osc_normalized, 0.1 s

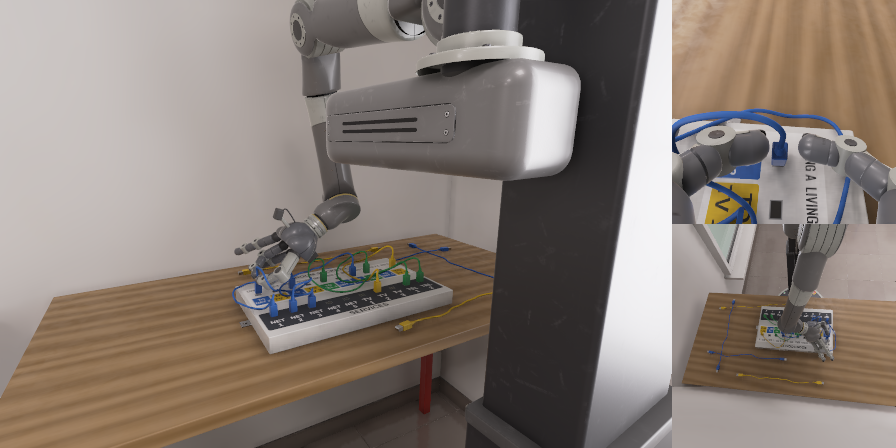R 545 139 76, 8 81 -58, 100 -7 4, 21, tips 0 -23 158, 30 125 157, 0 21 160, -30 123 158. Base. Camera -263 405 404, 83 -50 -23, -52 -85 -1

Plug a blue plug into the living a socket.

[-0.003, -0.001, 0.000, 0.000, 0.000, 0.000, 0.74, 0.000, 0.010, 0.000, 0.000, 0.000, 0.000, 0.000, -0.016, 0.000, 0.000, 0.000, 0.000, 0.000, 0.000, 0.000]
